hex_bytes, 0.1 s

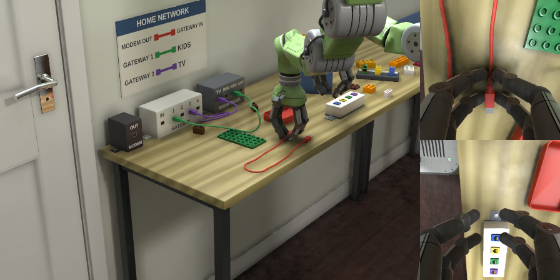R 344 655 1765, 0 100 0, -78 0 62, 24, tips 18 -20 147, 18 20 146, -18 20 147, -18 -20 147. L 205 740 1655, 0 100 0, -84 0 54, 5, tips 18 10 147, 18 -11 147, -18 -14 147, -18 14 147. Base. Camera 756, -1 42 91, 100 2 0

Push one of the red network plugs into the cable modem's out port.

800800800800800800CE7800800800800800800800800800800800800800800800800800800FFF8007ED800800812800800800800800800800800800800
